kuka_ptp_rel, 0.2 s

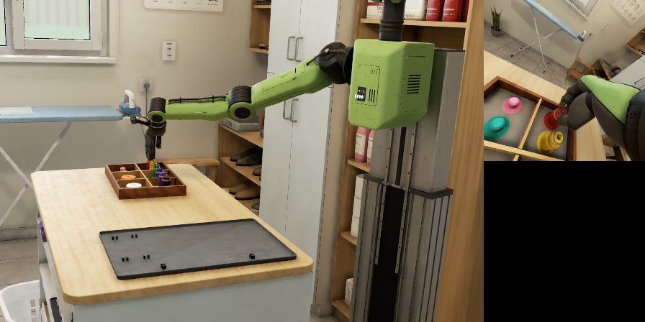R joints 36 52 35 -78 83, 379 -743 68, -2 -5 -100, -46 -89 6, 11, tips 15 34 124, 23 61 125, 5 60 124, -10 43 57. Torso joints 776. Base. Camera 1434 1067 574, -61 -75 -24, -78 62 5

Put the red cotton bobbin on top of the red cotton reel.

PTP_REL {A1 1.03, A2 -0.12, A3 -1.55, A4 0.84, A5 -0.53}
GRIP(0.0)
